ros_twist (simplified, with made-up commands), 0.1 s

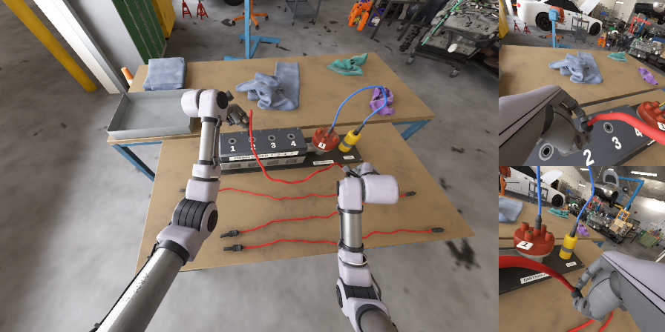R 524 -390 121, 24 8 -97, 65 -75 10, 2, tips 15 34 123, 21 58 125, 5 45 63, -12 43 55, -28 40 51. L 702 7 220, -18 -67 -72, -97 0 24, 3, tips 14 -34 123, 21 -58 125, 5 -45 62, -12 -43 55, -28 -40 51. Base. Head 0 59. Camera 228 0 697, 51 0 -86, 0 -100 0

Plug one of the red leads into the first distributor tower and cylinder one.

right_twist: {linear: {x: 0.133, y: 0.045, z: 0.080}, angular: {x: 0.35, y: -0.18, z: -0.26}}
right_gripper: {position: 0.000}
right_thumb: {thumb_x: 0.000, thumb_y: 0.000, thumb_z: 0.000}
right_index: {index_x: 0.000, index_y: 0.000, index_z: 0.000}
right_middle: {middle_x: 0.000, middle_y: 0.000, middle_z: 0.000}
right_ring: {ring_x: 0.000, ring_y: 0.000, ring_z: 0.000}
right_little: {little_x: 0.000, little_y: 0.000, little_z: 0.000}
left_twist: {linear: {x: -0.003, y: 0.049, z: -0.023}, angular: {x: 0.00, y: -0.01, z: -0.18}}
left_gripper: {position: 0.000}
left_thumb: {thumb_x: 0.000, thumb_y: 0.000, thumb_z: 0.000}
left_index: {index_x: 0.000, index_y: 0.000, index_z: 0.000}
left_middle: {middle_x: 0.000, middle_y: 0.000, middle_z: 0.000}
left_ring: {ring_x: 0.000, ring_y: 0.000, ring_z: 0.000}
left_little: {little_x: 0.000, little_y: 0.000, little_z: 0.000}
cmd_vel: {linear: {x: 0.000, y: 0.000}, angular: {z: 0.00}}
head: {pan: 0.00, tilt: 0.00}
